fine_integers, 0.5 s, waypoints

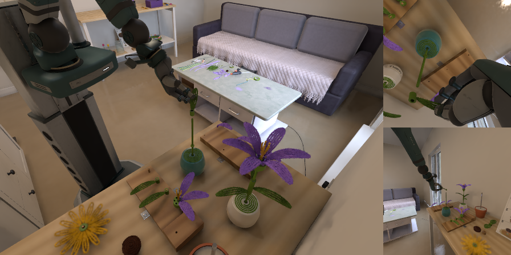R 586 37 1122, 96 -14 -22, -16 33 -93, 0, tips 15 39 124, 24 52 126, 6 54 125. Base. Camera 823 -403 1443, -35 66 -66, 88 47 -1
58636,3660,112186,-10096,16196,-9913,0,1536,3858,12392,2436,5211,12562,569,5374,12539,0,0,0

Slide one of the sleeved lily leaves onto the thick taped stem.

58761,3665,112558,-10013,16406,-9842,55,1800,4892,12063,2250,4694,12340,541,4844,12279,21,0,1
